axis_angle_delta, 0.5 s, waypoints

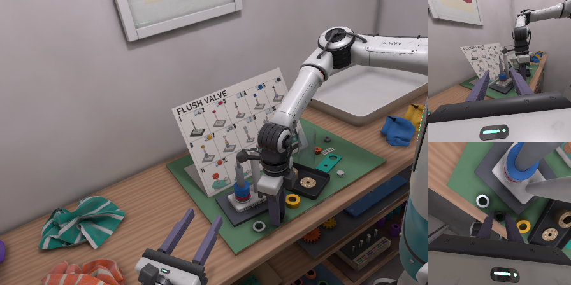R 417 -9 28, 0 0 -100, 6 -100 0, 32. L 503 191 176, 15 -99 0, -99 -15 0, 60. Base. Camera 162 523 682, 53 -65 -55, -83 -54 -15

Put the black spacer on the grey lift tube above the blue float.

right position: 0.1 0.1 2.6; rotation: 0.00 0.00 1.00 4.3; gripper: 2.9
left position: 0.0 0.0 0.0
base: 0.0 0.0 0.0
